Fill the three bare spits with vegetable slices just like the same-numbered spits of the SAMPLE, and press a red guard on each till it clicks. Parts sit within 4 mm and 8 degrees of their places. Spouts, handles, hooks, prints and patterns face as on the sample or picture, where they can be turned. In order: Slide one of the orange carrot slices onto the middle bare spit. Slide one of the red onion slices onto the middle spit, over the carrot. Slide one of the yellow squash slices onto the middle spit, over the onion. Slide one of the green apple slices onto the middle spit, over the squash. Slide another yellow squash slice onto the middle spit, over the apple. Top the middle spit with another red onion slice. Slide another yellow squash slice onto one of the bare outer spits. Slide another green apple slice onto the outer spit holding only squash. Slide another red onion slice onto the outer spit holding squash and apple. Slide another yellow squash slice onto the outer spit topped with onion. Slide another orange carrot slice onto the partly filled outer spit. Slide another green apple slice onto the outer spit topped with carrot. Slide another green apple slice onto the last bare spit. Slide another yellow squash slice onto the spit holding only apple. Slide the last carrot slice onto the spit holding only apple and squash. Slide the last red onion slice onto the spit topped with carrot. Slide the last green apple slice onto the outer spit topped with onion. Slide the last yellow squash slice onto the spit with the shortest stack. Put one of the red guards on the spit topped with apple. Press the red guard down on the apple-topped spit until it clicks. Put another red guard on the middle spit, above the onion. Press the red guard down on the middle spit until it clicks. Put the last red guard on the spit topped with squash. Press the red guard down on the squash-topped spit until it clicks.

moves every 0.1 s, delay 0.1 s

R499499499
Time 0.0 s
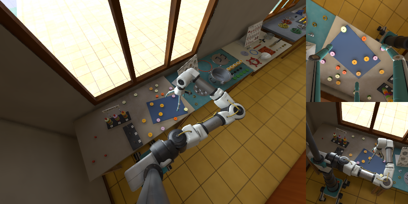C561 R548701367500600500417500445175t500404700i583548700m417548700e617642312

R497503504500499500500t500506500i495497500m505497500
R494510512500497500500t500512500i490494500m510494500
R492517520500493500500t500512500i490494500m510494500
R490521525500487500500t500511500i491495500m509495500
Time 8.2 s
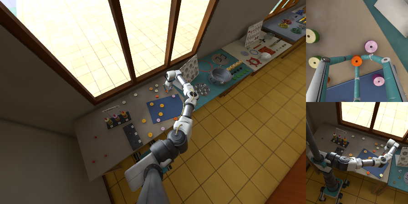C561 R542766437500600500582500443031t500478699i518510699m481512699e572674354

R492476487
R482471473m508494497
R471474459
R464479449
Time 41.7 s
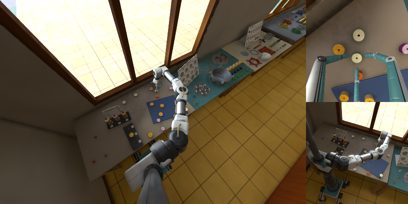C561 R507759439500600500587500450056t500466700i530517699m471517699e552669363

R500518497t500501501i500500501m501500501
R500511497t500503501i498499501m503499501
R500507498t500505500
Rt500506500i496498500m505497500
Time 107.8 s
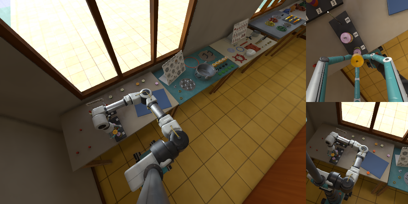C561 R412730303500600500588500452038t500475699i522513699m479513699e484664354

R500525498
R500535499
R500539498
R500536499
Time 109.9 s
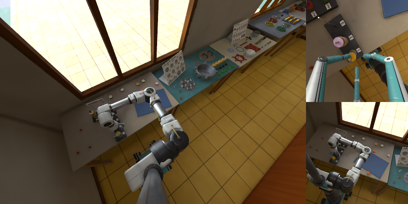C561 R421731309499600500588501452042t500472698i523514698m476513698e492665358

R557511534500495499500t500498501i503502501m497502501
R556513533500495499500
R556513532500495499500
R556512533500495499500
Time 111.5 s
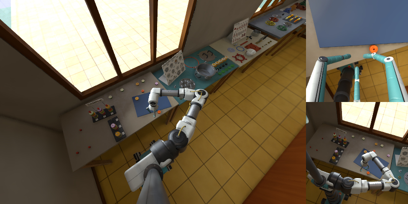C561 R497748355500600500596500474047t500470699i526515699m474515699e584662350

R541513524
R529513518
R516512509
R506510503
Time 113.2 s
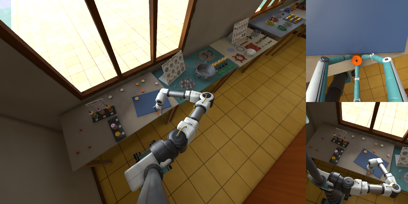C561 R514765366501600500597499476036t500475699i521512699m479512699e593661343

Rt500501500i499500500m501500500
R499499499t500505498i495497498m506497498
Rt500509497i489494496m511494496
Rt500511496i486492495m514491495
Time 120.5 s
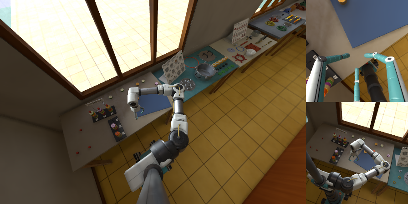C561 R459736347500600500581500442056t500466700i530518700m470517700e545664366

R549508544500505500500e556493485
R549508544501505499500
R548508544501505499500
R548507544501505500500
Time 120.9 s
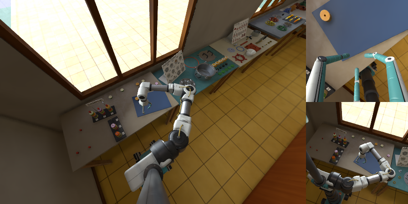C561 R478739365500600500577500437056t500466700i530518700m470517700e564662361

R548507544501505500500
R549508544500505500500
R548508544500505500500
R548508544500505500500
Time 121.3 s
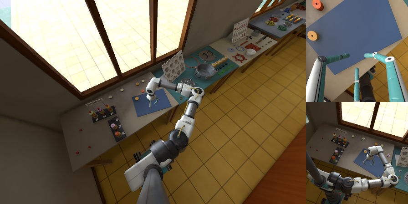C561 R495742381500600500573500432056t500466700i530518700m470517700e578661355

R548507544501505500500
R549507544501505499500
R548507544501505499500
R548508544501504500500
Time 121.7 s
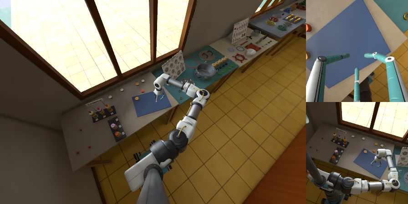C561 R512745397500600500569500428056t500466700i530518700m470517700e586660349

R548508544501505500500e506497496
R549507544501505500500
R549507544501505500500
R549508544
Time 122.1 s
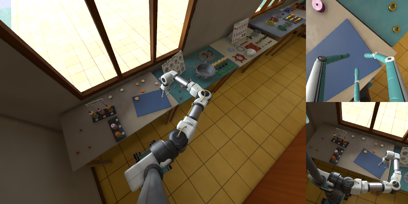C561 R529749413500600500565500424056t500466700i530518700m470517700e588660347

R547508543501502499500
R543506539
R537505533
R527503524
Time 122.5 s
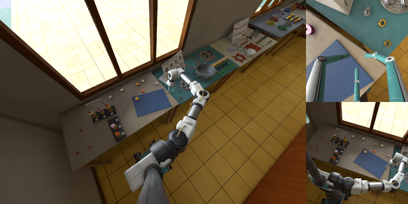C561 R545752428500600499563499422056t500466700i530518700m470517700e586661349

R518501515
R508500507501500500500
hold
hold
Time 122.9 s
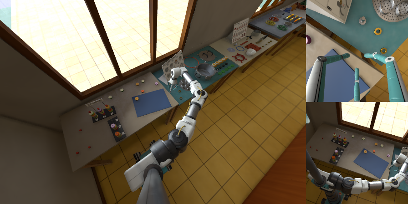C561 R552753433500600500563500422056t500466700i530518700m470517700e583662350

hold
R500498498
hold
R500497498
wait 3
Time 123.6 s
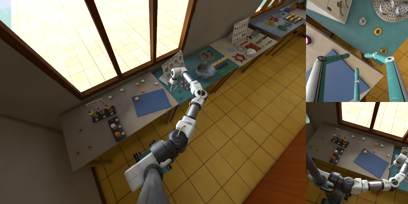C561 R552753434500600500563500422056t500466700i530518700m470517700e583662350

B501499501
B506496509
B515491524
B525486540
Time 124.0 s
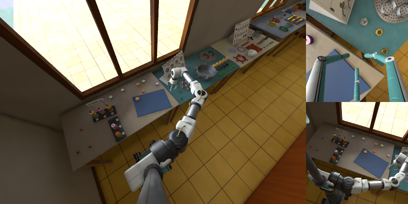C561 R552752435500600501563501422056t500466700i530518700m470517700e584662350

B534481554
B541478565
B545476571
B545477571
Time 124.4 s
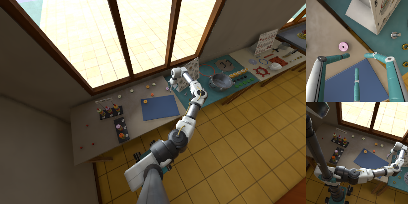C561 R552753435500600500563500422056t500466700i530518700m470517700e583663352

B542479566
B536482557
B528486544
B517491527
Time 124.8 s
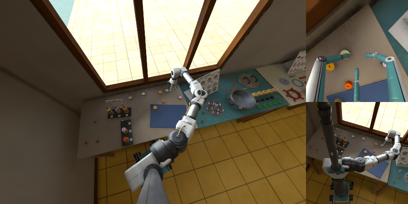C562 R551754432500600500563500422056t500466700i530518700m470517700e584662345

hold
hold
hold
hold
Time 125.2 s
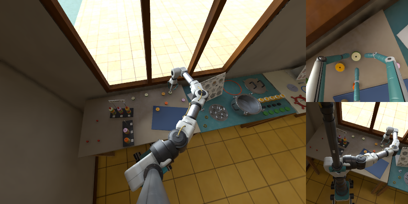C561 R551753433500600500563500422056t500466700i530518700m470517700e582662350

hold
hold
hold
hold
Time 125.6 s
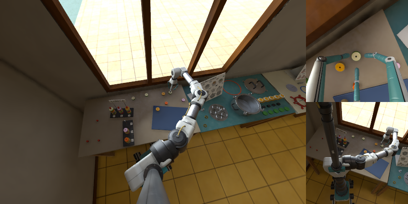C561 R552753433500600500563500422056t500466700i530518700m470517700e583662350

hold
R499504496
R500509495
R500512495
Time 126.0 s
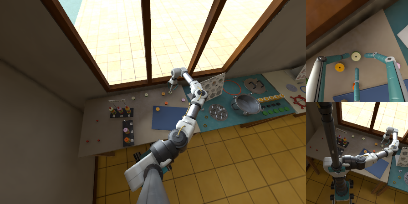C561 R552754433500600500563500422056t500466700i530518700m470517700e583663350

R500510497
R499507498
R499504498
hold
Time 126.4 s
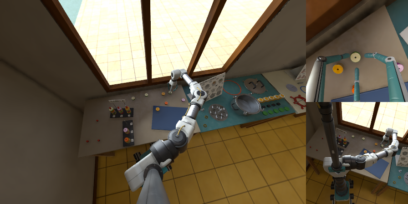C561 R552758433500600500563500422056t500466700i530518700m470517700e583664350

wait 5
R499498498
hold
hold
R498508498t500502500i499499500m502499500
R496516498
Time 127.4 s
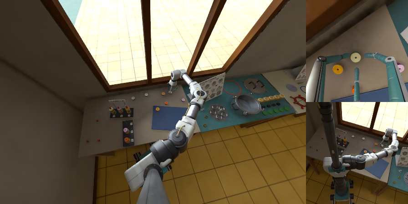C561 R552758433500600500563500422056t500466700i530518700m470517700e583664350

R496521498t500501500
R497518498t500503500i497498500m503499500
R499512498t500506500i495497500m505497500
R500506498i495497500m505497500
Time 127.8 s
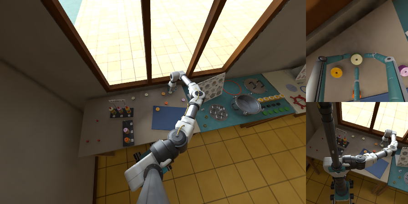C561 R551765432500600500563500422052t500468700i528517700m472516700e581667351

R500502498t500506500i495497500m505497500
Rt500503499i497498499m503499499
Rt500507498i492495497m508495497
Rt500510497i487492496m513492496
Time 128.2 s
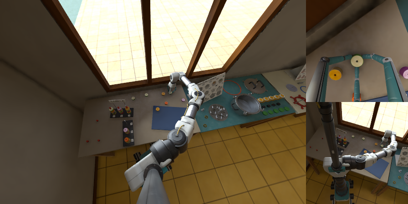C561 R551767433500600500563500422039t500475700i523513700m477513700e580668351

Rt500511497i486492496m514492496
R498496497
R495486493
R490475486
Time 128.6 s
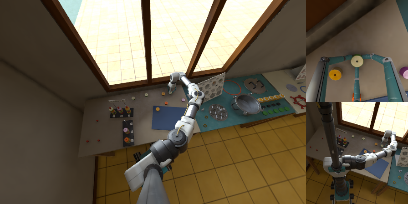C561 R551767432500600500563500422036t500476699i521512699m479512699e580668351

R479471472
R468475458
R460480449
R458484445
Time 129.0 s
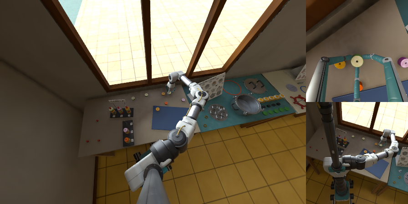C561 R544759425500600501563501422036t500476699i521512699m479512699e586663348

R458485445
R458485445
R458485446
R457485446
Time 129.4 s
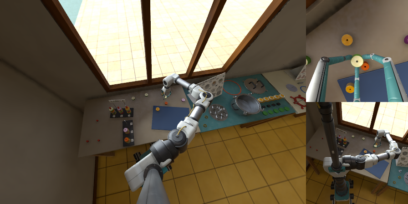C561 R530754406500600501563501422036t500476699i521512699m479512699e591661344

R457485446
R457485446e494498505
R457485446e492498507
R458485446
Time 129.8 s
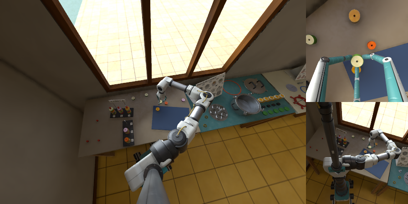C561 R515749388500600501563501422036t500476699i521512699m479512699e591660345

R458486446
R458486446
R458485446
R458485446
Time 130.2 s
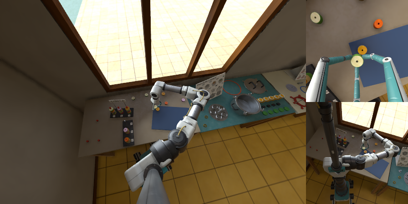C561 R500745370500600501563501422036t500476699i521512699m479512699e585661349

R457485446e467506519
R457485446e460506520
R458485446e454505520
R458486446e451504520
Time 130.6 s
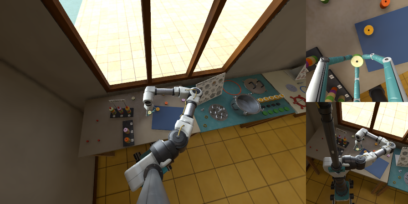C561 R485740351500600501563501422036t500476699i521512699m479512699e573664357

R458486446e445505518
R458486446
R457485446
R458486446
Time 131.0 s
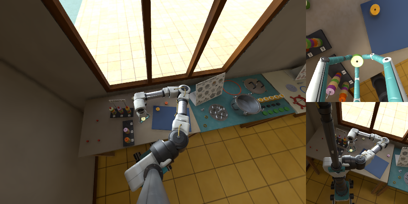C561 R471735333500600501563500422036t500476699i521512699m479512699e552665364

R458486445
R458486445
R458485446e426498494
R458485446i486493496m514493496e428495490
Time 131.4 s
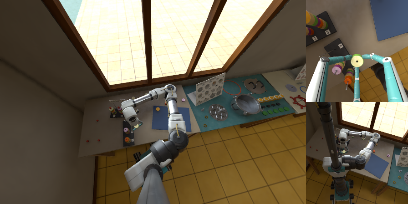C561 R456730314500600501563500422036t500476699i521512699m479512699e526667366

R460486448
R462488451
R469492459
R476497468
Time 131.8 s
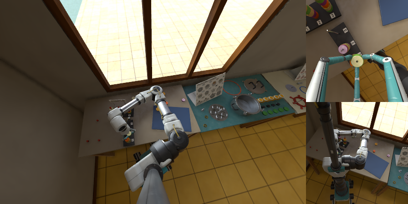C561 R442726297501600501563500422036t500477699i521513699m479512699e500666361

R486503481
R494507491
R499508497
R501507499
